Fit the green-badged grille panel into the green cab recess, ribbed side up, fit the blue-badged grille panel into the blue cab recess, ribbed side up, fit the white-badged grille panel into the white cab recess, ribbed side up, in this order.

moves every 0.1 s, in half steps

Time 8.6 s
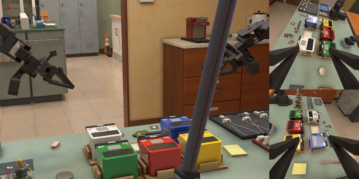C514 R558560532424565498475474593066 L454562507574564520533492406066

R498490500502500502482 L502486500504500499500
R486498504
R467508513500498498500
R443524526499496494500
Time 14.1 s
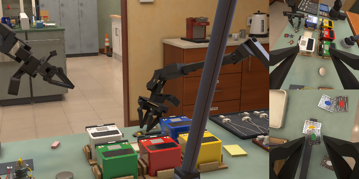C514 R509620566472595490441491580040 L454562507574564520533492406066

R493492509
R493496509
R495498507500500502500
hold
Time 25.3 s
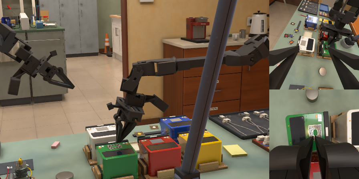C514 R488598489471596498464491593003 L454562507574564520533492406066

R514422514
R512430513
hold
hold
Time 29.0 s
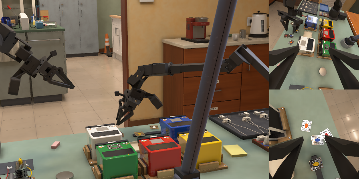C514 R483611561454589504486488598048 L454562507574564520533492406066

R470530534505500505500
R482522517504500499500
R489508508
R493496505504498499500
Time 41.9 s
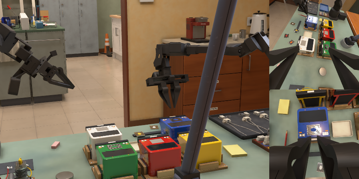C514 R533595552514593465407500464013 L454562507574564520533492406066

R481434537516560516540
R472448548521572517533
R469466553520578515500
R471478554522580511500
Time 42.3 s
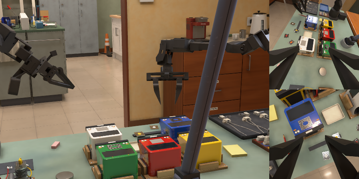C514 R529593558500595470400499499049 L454562507574564520533492406066

R473486556521580509500
R475504556521580503500
R477520556518578500500
R473520556516578498500
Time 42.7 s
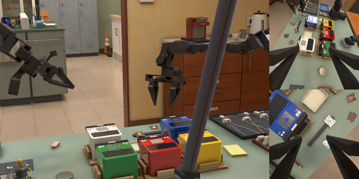C514 R525597567489598483412498547055 L454562507574564520533492406066

R469520555516578498500
R469520555516578496500
R469516555516576496500
R471514550515576492500
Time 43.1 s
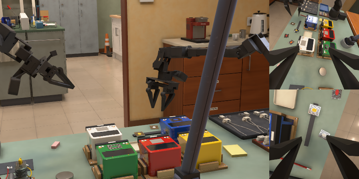C514 R522602574488599493436497577055 L454562507574564520533492406066

R472514548513576490500
R476512544511570490500
R479512539509562491500
R482506531507548493500
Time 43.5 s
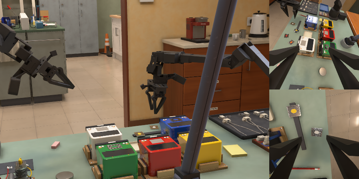C514 R518606581494600502471496596055 L454562507574564520533492406066

R485502522505536495500
R488496514504522497500
R489490510
hold
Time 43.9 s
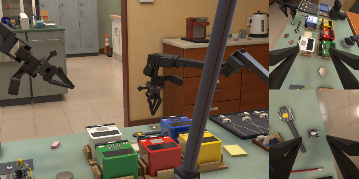C514 R517609584498600504487495599055 L454562507574564520533492406066

hold
hold
hold
R497476505505500507500
R501474508507498509500
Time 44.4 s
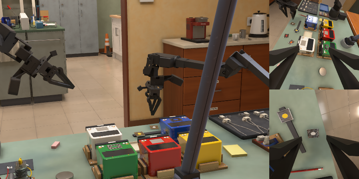C514 R517609584498600504487495599055 L454562507574564520533492406066

R503502510507496507500
R504520512505496505500
R501522510505496503500
R499520506
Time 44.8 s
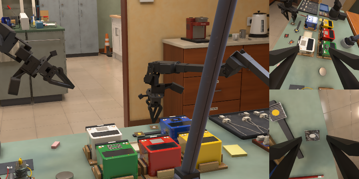C514 R518617584499600504485496599055 L454562507574564520533492406066

R498514502502498502500
hold
hold
hold
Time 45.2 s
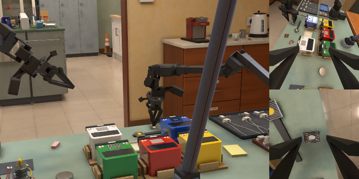C514 R518620584499600505485495599055 L454562507574564520533492406066

hold
R492476499505500505500
R488464498507500507500
R487472496507498507500
R489482493505498505500
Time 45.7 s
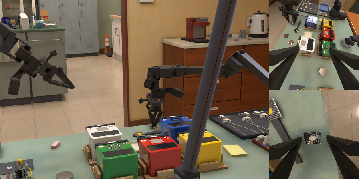C514 R518621584499600505485495599055 L454562507574564520533492406066

R493494495505498503500
R497502496502498502500
R498498498
R498498498
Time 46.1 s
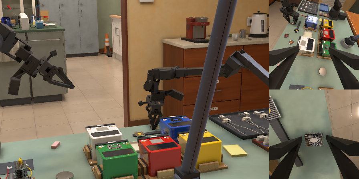C514 R518623583499600505484495599055 L454562507574564520533492406066

hold
hold
R498498498500498502483
hold
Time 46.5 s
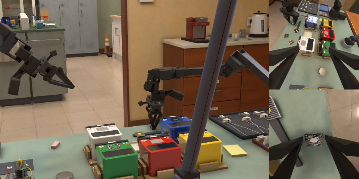C514 R518623583499600505484495599050 L454562507574564520533492406066

hold
hold
R498498498500500502497
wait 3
R496470501503498504500
R494440503503498508500
R491412505506496511500
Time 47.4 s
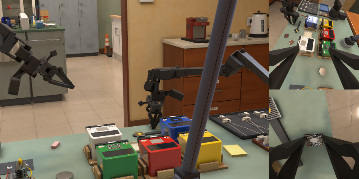C514 R518623583499600505483495598039 L454562507574564520533492406066

R489384510506494515500
R489354510505486524500
R494332503504478530500
R494318489504470530500
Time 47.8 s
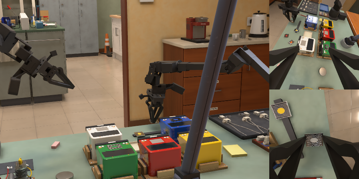C514 R517614582494600503477496597039 L454562507574564520533492406066

R496316468505466524500
R503342435507464509500
R509374404512464498500
R510408380513462492500
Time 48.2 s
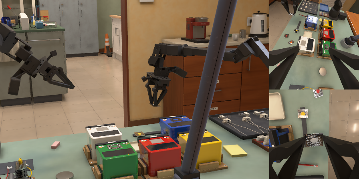C514 R518598577489599501462495592039 L454562507574564520533492406066

R508434368513462492500
R508448364512460498500
R505452362510460503500
R505452360509460507500
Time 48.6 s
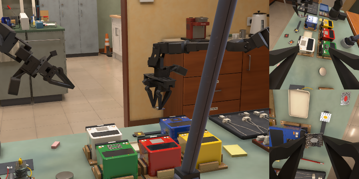C514 R520595555497600503441496581039 L454562507574564520533492406066

R507454358507462507500
R509458357505462509500
R509460359503460510500
R509462359503460510500
